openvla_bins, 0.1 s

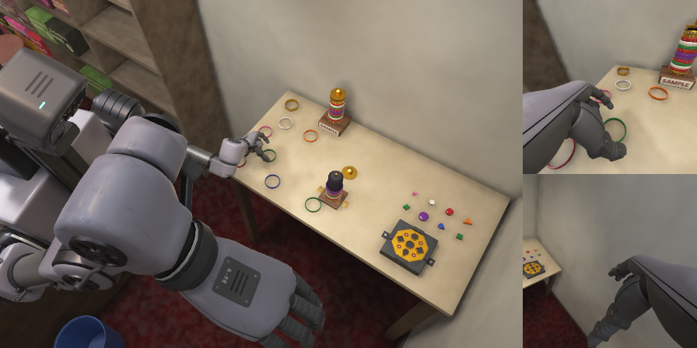R 5 147 448, 9 52 85, 94 25 -25, 96, tips 15 -12 123, 26 105 124, 5 106 125, -16 106 122, -40 102 103. L 17 -90 1412, 57 41 71, 11 82 -56, 43, tips 15 -6 124, 24 -86 126, 5 -43 74, -11 -40 66, -27 -37 60. Base. Camera 1222, -9 -52 -85

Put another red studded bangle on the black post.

128 128 128 128 128 128 255 128 128 128 128 128 128 128 128 128 128 128 128 128 128 128 115 120 138 128 128 128 115 128 128 128 128 128 128 128 128 128 128 128 128 128 128 128 128 128 128
